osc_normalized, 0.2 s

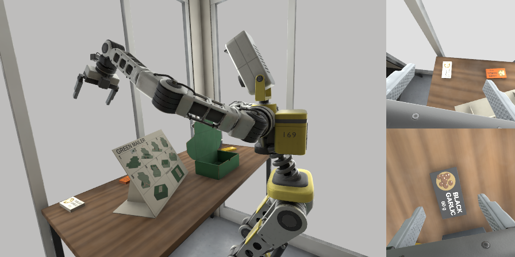R 556 -362 88, 2 12 -99, 98 -18 0, 85. L 610 420 459, 66 8 -75, -19 -95 -27, 110. Base. Camera -96 861 438, 50 -85 -17, -87 -49 -7

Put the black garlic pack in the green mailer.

[-0.005, 0.004, -0.059, 0.000, 0.000, 0.000, -0.55, 0.000, 0.000, 0.000, 0.000, 0.000, 0.000, -1.00, 0.000, 0.000, 0.000]
